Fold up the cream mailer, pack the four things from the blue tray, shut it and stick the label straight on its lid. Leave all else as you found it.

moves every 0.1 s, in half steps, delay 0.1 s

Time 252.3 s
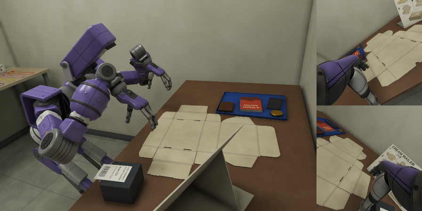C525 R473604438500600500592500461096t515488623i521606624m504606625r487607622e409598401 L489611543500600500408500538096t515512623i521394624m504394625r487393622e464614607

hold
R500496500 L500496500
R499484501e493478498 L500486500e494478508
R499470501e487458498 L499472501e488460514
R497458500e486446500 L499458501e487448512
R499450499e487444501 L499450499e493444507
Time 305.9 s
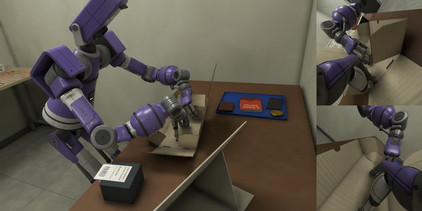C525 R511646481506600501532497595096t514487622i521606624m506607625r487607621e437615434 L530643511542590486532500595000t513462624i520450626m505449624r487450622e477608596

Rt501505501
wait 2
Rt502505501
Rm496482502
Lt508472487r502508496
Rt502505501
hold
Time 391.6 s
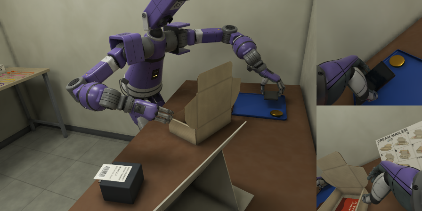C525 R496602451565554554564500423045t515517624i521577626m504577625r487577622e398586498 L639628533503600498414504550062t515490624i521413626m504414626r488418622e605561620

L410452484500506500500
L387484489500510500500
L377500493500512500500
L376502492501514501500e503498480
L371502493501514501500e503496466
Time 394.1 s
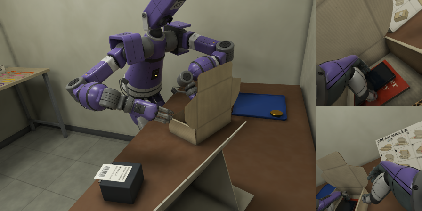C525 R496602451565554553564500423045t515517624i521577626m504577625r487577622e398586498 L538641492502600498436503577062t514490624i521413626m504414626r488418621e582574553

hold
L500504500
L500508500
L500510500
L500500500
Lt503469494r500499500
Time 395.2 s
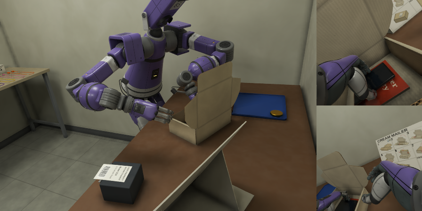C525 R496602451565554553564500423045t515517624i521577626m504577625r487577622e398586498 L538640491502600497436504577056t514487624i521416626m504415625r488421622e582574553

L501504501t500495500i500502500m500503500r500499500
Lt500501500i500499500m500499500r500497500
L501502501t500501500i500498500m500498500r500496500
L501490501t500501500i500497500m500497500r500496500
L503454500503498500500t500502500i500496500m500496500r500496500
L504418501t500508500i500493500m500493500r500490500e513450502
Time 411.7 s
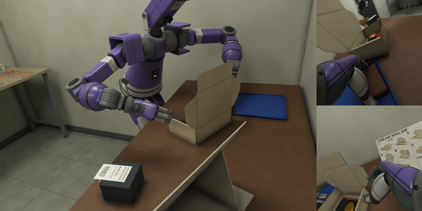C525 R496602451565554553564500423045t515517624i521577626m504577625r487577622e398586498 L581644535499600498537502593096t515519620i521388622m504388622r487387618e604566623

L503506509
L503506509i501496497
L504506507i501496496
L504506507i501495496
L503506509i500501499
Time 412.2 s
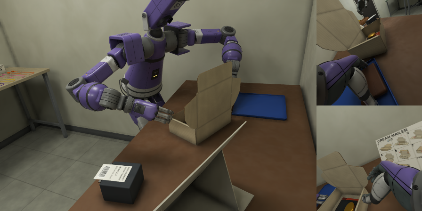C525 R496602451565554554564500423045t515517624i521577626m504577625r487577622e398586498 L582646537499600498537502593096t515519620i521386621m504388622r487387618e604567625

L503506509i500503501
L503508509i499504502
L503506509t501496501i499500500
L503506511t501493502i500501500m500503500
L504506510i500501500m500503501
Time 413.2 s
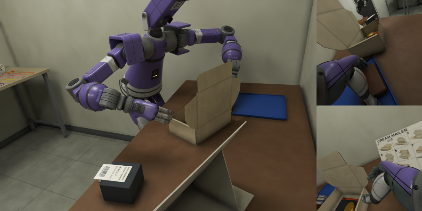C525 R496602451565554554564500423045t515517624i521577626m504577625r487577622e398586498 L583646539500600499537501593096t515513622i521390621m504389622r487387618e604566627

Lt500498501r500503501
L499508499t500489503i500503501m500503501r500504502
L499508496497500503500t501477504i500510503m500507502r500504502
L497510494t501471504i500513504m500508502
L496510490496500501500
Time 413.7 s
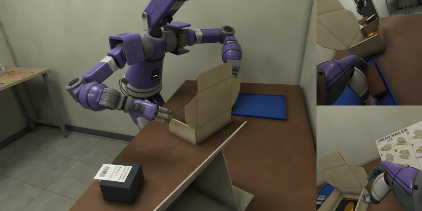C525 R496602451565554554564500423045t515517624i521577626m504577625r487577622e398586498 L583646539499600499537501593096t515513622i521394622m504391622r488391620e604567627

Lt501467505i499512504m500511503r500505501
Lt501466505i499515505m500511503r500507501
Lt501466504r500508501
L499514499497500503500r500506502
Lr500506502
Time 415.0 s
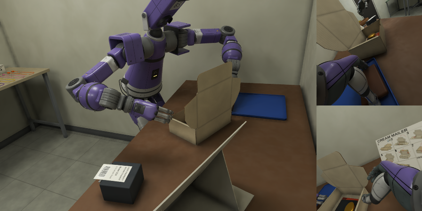C525 R496602451565554553564500423045t515517624i521577626m504577625r487577622e398586498 L582644538499600498537502593096t515508624i521395625m503397626r487396622e604566627

L493396493500498500500
L468406473500492500500e504470487
L443426449500484500500e512472449
L429462441503470500500t499467503i500518504m501511500r501505501e516498427
L422488439503458500500e514532414
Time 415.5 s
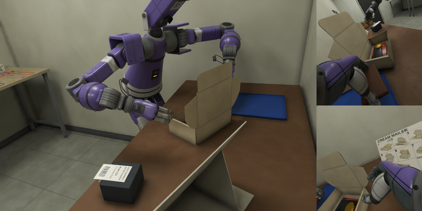C525 R496602451565554553564500423045t515517624i521577626m504577625r487577622e398586498 L576622532499600497531503595096t516508624i521395624m503396626r487396622e604560626

L416502439500448500500e509550394
L412502432497440500500
L416500428497432500500
L439500431497430500500
L460504438499428499500
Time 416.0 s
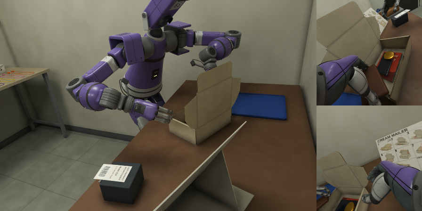C525 R496602451565554554564500423045t515517624i521577626m504577625r487577622e398586498 L553621513500600498477502597096t516508624i521395624m504396625r488396622e602571586

L470506443500430500500e442524373
L467516446500442500500e440520391
L464540451500468500500t498468503e443528421
L468564464e460536455
L483578483e475542485
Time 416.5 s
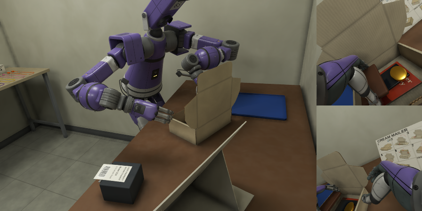C525 R496602451565554554564500423045t515517624i521577626m504577625r487577622e398586498 L545625500501600498436502577096t516508624i521395624m504396625r488396622e591577564

L496576496e487538501
L500554500
L501532501
L500514500
L500512503501500499500
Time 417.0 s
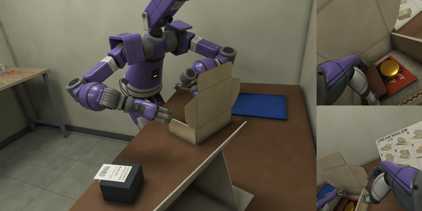C525 R496602451565554553564500423045t515517624i521577626m504577625r487577622e398586498 L543640497501600497436503577096t514508624i521395624m504396625r488396622e587585563

hold
hold
L501510501
L504510501 B499499500
L507510502 B498497501
L513510502 B496495502
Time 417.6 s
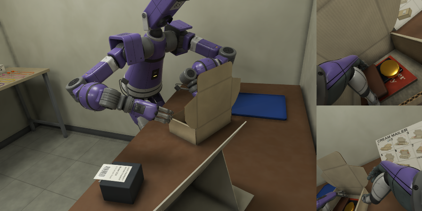C525 R496602451565554553564500423045t515517624i521577626m504577625r487577622e398586498 L543640497501600498436503577096t514508624i521395624m504397625r488396622e587585563

L517512500t501467503r500505501 B495493502
L518510502 B494491502
L521510502500502500500 B493490503
L524510499 B493489504
L524510499501502499500 B492489504
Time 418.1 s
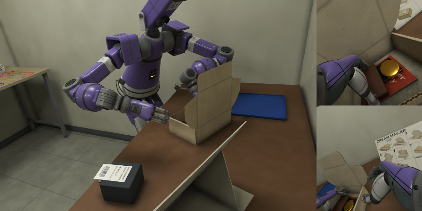C525 R493602451565554554564500423045t515517624i521577626m504577625r487577622e394586497 L543640497501600497436503577096t514508624i521395624m504396625r488396622e584584566

L527512499501502499500 B491488504
L530510499 B491487504
L528510501500502497500e512492516 B491487504
L530512499 B491487504
L528510501500502500500 B491487504
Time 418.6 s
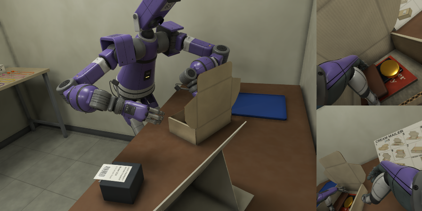C525 R487602451564554555565500424045t515517624i521577626m504577625r487577622e388586495 L543640497501600497436503577096t514508624i521395625m504397625r488396622e580582571

L525510500 B491488503
L524512499t502468503i499518504 B492489503
L523510500 B493490503
L520510500501502499500 B494491503
L517510500 B495492502
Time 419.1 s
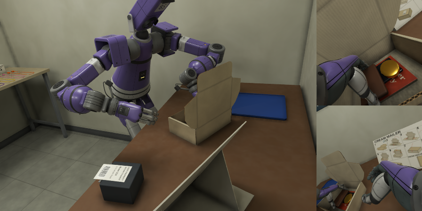C525 R481602451563554556566500425045t515517624i521577626m504577625r487577622e381586494 L543640497501600497436503576096t514508624i521395624m504396625r487396622e575581575

L513510502 B496494502
L508510500 B497496501
hold
L501510501500500500500
hold
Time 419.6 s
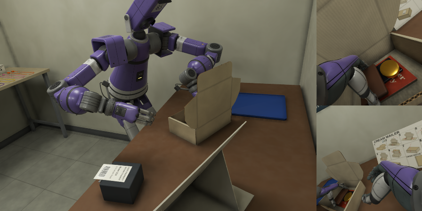C525 R478602451563554556567500426045t515517624i521577626m504577625r487577622e379586493 L543640497501600498436503577096t515508624i521395624m504397625r487396622e572580577

hold
hold
L500502500500500500500
L501506499
L501510499
L500510500
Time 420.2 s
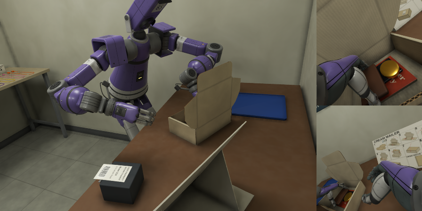C525 R478602451563554556567500426045t515517624i521577626m504577625r487577622e379586493 L543640497501600497436503577096t515508624i521395624m504397625r487396622e572580577

L500512503
hold
L501514501
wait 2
R508500500
R545498501500502500500t500494500i500506500m500506500r500506500
R585498499501504499500t500488500i500511500m500512500r500512500
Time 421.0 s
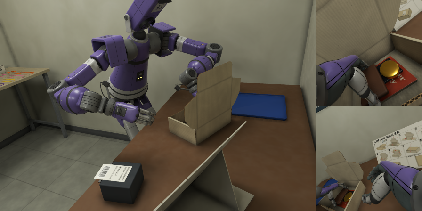C525 R479602451563554556567500426045t515517624i521577626m504577625r487577622e379586493 L543640497501600497436503577096t515508624i521395624m504397625r487396622e572581577

R599500488501506499500i500511500m500511500r500511500
R595504472
R589512448 Lt500468503i500518504r500505501
R579520429
R574522424
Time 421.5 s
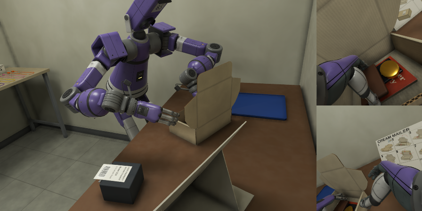C525 R502602445565553555565500424069t515505624i521589626m504589625r487590622e398594483 L543640497501600497436503577096t515508624i521395624m504397625r487396622e572581577

R572520425
R566516433 L500514503
R559514446
R546510481
R532508516
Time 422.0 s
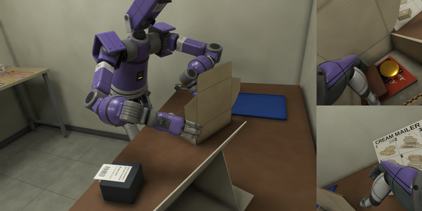C525 R519607428565552555565500424069t515505624i521589626m504589625r487590622e426595476 L543640497501600497436503577096t515508624i521395625m504397625r487396622e572581577

R523508530
R521506530
R514504520
R507502507
hold
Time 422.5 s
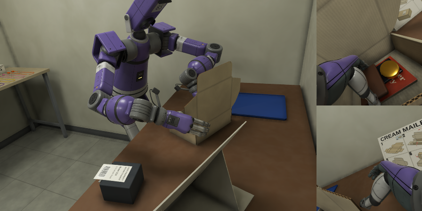C525 R526608434565553555564500423069t515505624i521589626m504589625r487590622e427597477 L543640497501600497436503577096t515508624i521395625m504397625r487396622e572581577

hold
hold
hold
R500502497
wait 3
R491502511
R480502522501502501500e457502505
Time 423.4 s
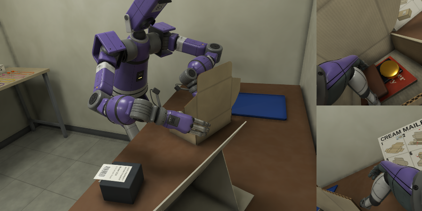C525 R526608434565553555564500424069t515505624i521589626m504589625r487590622e427597477 L543640497501600497436503577096t515509624i521395625m504397625r487396622e572581577

R474502528 L500512503
R478500529500500500500t501499500
R485500531
R488500534 L500514503
R491498537t501497500
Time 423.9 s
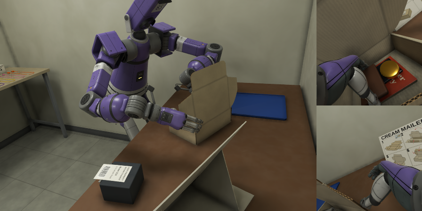C525 R520608442565553554564500423068t514506624i521589626m504589625r487590622e416598479 L543640497501600497436503577096t515508624i521395625m504397625r487396622e572581577

R496498540
R506498538t501495500
R512496538t502494500
R519494534t503494500
R523492530t504494500
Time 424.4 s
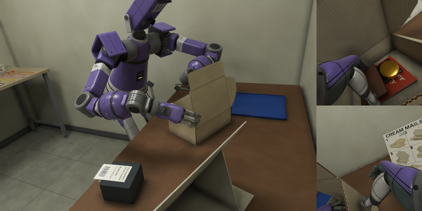C525 R521607451565553554564500423068t512506624i521589626m504589625r487590622e411599481 L543640497501600497436503577096t515509624i521395625m504397625r487396622e572581577

R517494517t505494500
Lt500469503m500511501r501505501
R504502501t505496500
Rt504498500
hold
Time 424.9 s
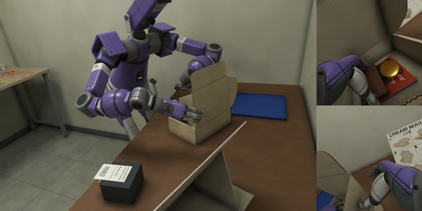C525 R523606454565553554564500423072t515502625i521589626m504589625r487590622e412599481 L543640497501600497436503577096t515509624i521395625m503397625r487396622e572581577

Rt502498499m500499500r500499500
R507498507t500503500i500496500m500495500r500495500
R515496516t499505500
R519494520t500506500i500496500m500495500r500495500
R519494520t501505500i500496500m500495500r500495500
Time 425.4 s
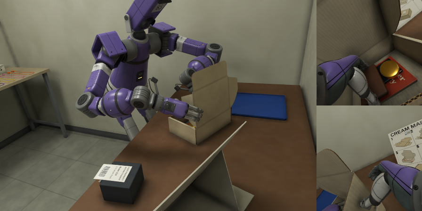C525 R525605457565553554564500423065t514505624i521586626m504585625r487585622e412599481 L543640497501600497436503577096t515508624i521395625m503397625r487396622e572581577

R518494519t501505500i500496500m500495500r500495500
R517496514t502505500i500496500m500495500r500495500
R517496512t502505500i500495500m500495500r500495500
R517496509t502505500i500495500m500495500r500495500
R517496509t502505500i500495500m500495500r500495500
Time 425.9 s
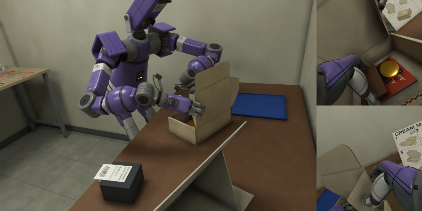C525 R529604461565553554564500423050t513513624i521579626m504577625r487577622e415600481 L543640497501600497436503577096t515509624i521395625m503397625r487396622e572581577

R515498507t502499501i500495500m500495500r500495500
R514498506i500495500m500495500r500495500
R514500503i500494500m500495500r500495500
R513500502i500494500m500495500r500495500
R511498500i500494500m500495500r500495500
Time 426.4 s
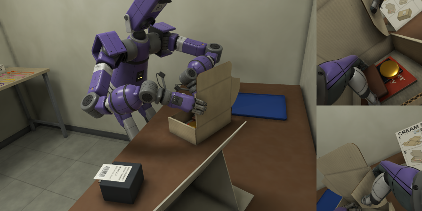C525 R532603463565553554564500423043t514512625i521571626m504569625r487569622e418600480 L543640497501600497436503577096t515509624i521395625m503397625r487396622e572581577

R513498499i500494500m500495500r500495500
R511500497i500494500m500495500r500495500
R510500499i500494500m500495500r500495500
R509498497i500494500m500495500r500495500
R509498497i500494500m500495500r500495500
